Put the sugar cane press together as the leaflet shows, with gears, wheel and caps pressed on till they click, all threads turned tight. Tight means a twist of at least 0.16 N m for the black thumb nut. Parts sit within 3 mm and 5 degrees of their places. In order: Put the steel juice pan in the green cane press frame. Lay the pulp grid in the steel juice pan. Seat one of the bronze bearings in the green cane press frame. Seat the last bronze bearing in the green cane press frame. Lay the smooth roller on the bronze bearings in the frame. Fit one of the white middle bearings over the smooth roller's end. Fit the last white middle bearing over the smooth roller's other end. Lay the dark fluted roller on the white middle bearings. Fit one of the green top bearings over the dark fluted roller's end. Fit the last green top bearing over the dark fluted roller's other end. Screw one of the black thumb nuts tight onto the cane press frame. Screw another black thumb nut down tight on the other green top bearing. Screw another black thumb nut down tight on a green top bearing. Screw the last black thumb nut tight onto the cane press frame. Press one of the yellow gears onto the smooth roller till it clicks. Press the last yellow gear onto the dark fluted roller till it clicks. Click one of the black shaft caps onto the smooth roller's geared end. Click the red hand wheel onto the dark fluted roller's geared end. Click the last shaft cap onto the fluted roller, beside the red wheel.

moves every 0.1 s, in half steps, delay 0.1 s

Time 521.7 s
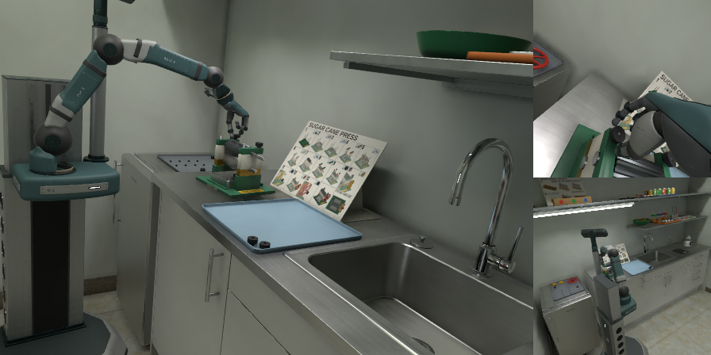C515 R479571667500600500593500538013t502527624i528565625m506544570e372506619

Rt499501500i501500500
Rt502501500i498501500m500500502
Rt504501500i497502500m500499504
hold
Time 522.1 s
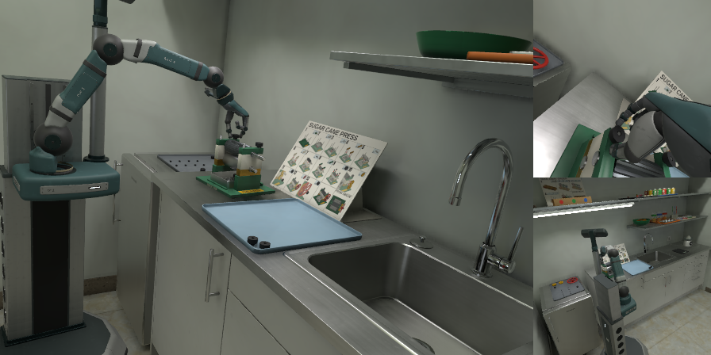C515 R479571667500600500593500538017t508524624i522568625m506544571e372506619

Rt504506500i496499500
Rt501505500
Rt500499500i499497500
Ri500497500
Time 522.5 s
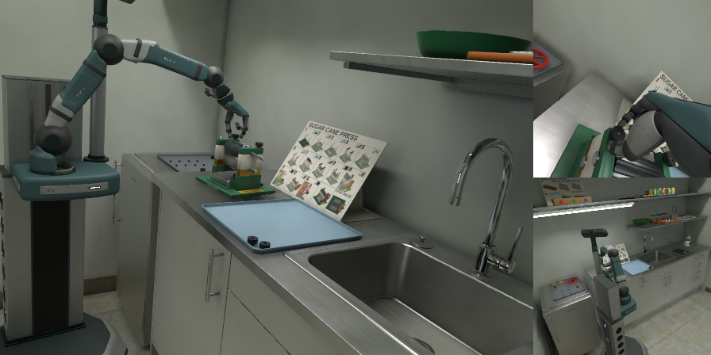C515 R479571667500600500593500538015t515526624i515569625m506543574e372506619

Ri500496500
Ri500496500
Ri500496500
Rt501502500i500499500
Rt501508499i501494498m500500498
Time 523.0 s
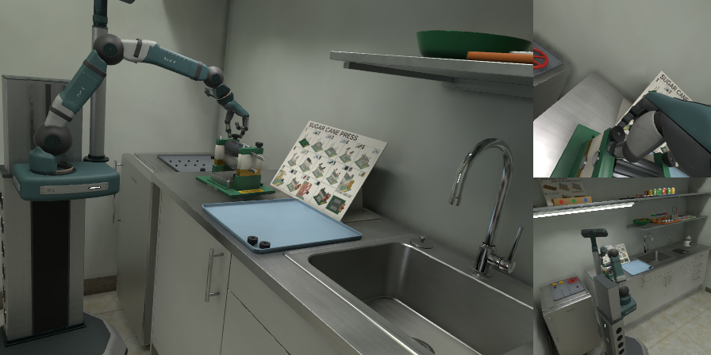C515 R479571667500600500593500538015t515524624i515565625m506543574e372506619

Rt501509499i501493498m500500497
Rt501506499i501494499m500500497
Rt501507499i501493499m500500497
Ri501493498m500500497
Rt501508499i501492498m500500497
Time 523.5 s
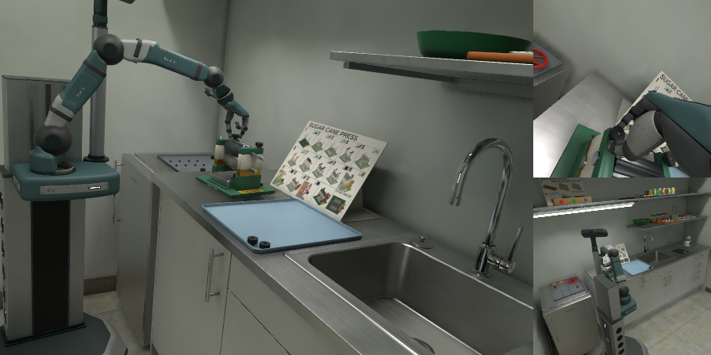C515 R479571667500600500593500538013t515526624i516564625m507543570e372506619

Rt500509498m500500497
Ri501491498m500500497
Rm500500497
Rm500500497
Rt500509498i501490497
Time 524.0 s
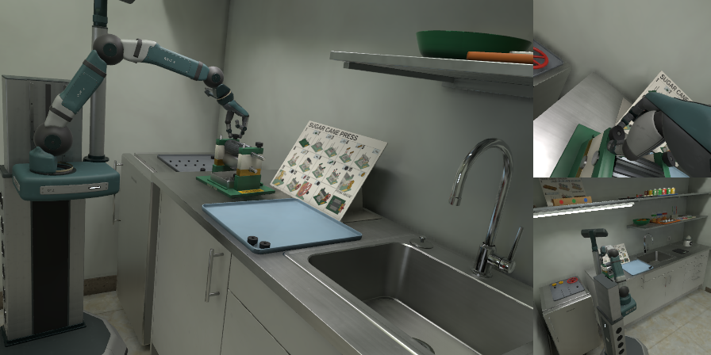C515 R479571667500600500593500538013t515526624i515564625m507544566e372506619

Rt501510498m500501498
hold
Ri502490497m500501499
Rt501511497
Ri502489497
Rt501512497
hold
Ri502488496
hold
Rt501513497
Rt501509498i501492498m500500501
Rt500496500i500504500m500500502
Rt498495500i502505500m500500503
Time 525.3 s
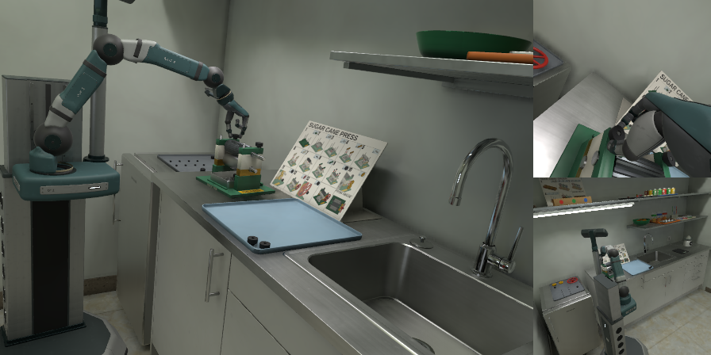C515 R479571667500600500593500538013t515526624i516564625m507545563e372506619

Rt492497500i507503500m500500503
Rt487502500i513498500m500500503
Rt484507500i514493500
Rt490509500i510492500
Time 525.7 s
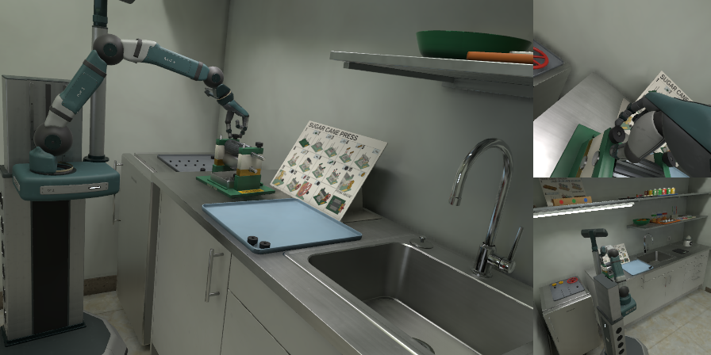C515 R479571667500600500593500538017t505524624i525566625m507545567e372506619

Rt499511500i501490499m500500501
Rt509514499i494486497
Rt513516498i491484495m500500501
Rt514510499i492488496
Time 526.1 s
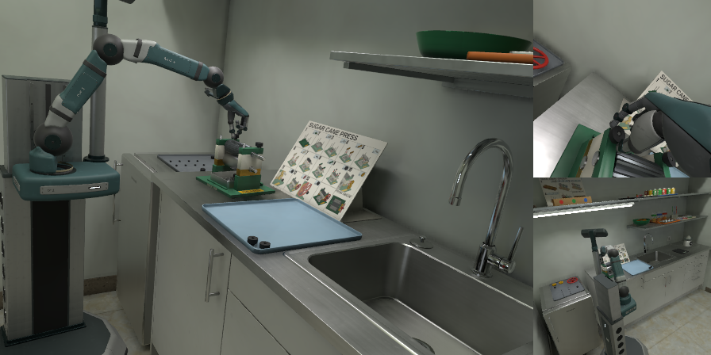C515 R479571667500600500593500538003t501533624i530557625m507545568e372506619

Rt514509499m500500501
Rt515510498i493488495
Rt515511497i493488494
Rt516512496i493487494
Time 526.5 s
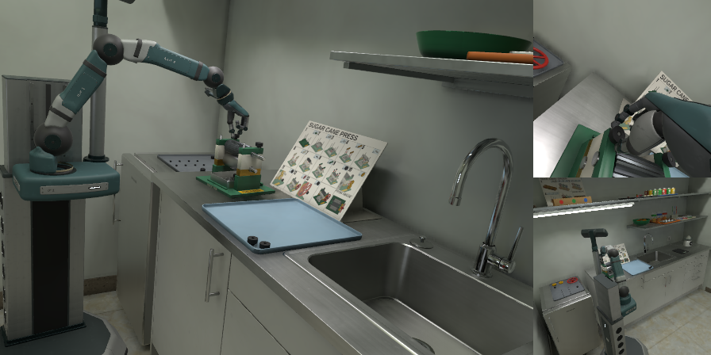C515 R479571667500600500593500538005t503531625i527558626m507545569e372506619

Rt516513496i493487494
Rt516514495i494487494
Rt516515495m500500501
Ri497486495
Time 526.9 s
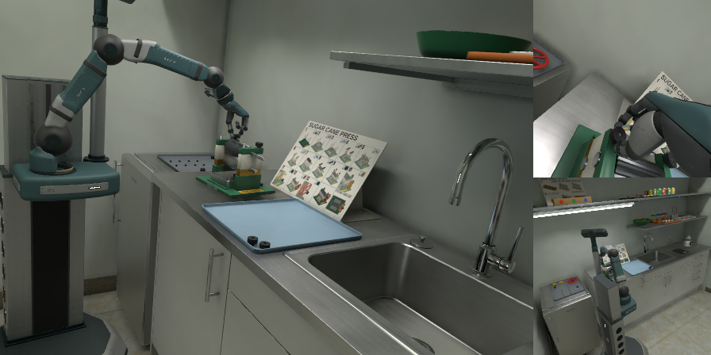C515 R479571668500600500592500538008t504529623i519561625m507545569e372506620

Rt512497501i496504500
Rt512494501i497507500
Rt510494501i498507500
Rt499497500i503503500
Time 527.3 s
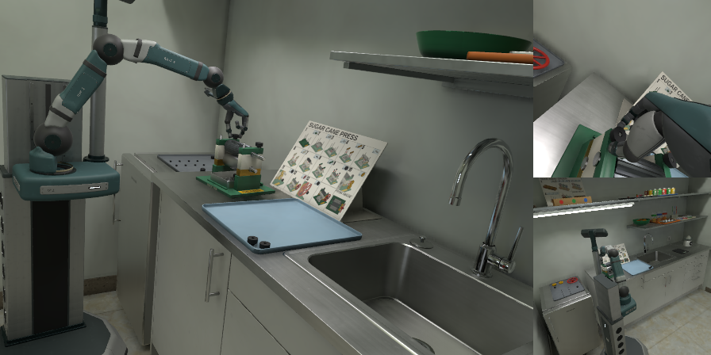C515 R479571668500600500592500538016t514524624i515566625m507545570e372506620

Rt489501500i510499500
Rt483505500i515495500
Rt485508500i514493500
R500500500t494510500i506491499
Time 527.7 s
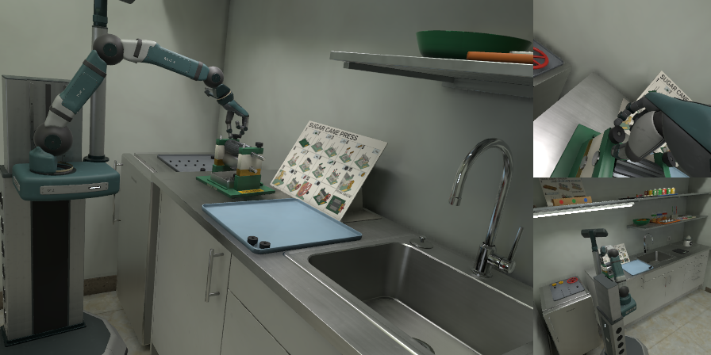C515 R479571667500600500593500538015t503525624i527565625m507545570e372506619

Rt505513499i497487497
Rt512516498i491484495
Rt515510499
hold
Ri494489496
